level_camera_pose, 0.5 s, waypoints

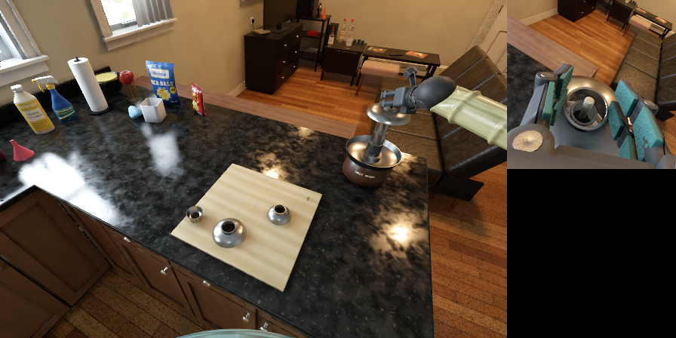R 491 393 794, 10 50 86, 99 0 -12, 56. Base. Head 18 42. Camera 739, 0 67 74, 100 0 0
R623598449510550586599500488056 B500500500 E500500

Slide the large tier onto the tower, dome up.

R623620449510550586599500488047
